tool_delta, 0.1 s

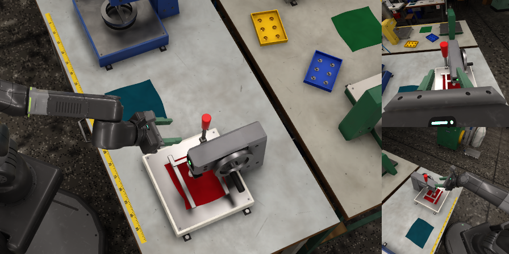R 16 1413 697, 74 58 34, 42 0 -91, 55. Camera 2580, 4 89 45, 100 -5 0

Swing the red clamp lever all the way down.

R540500524499499500500
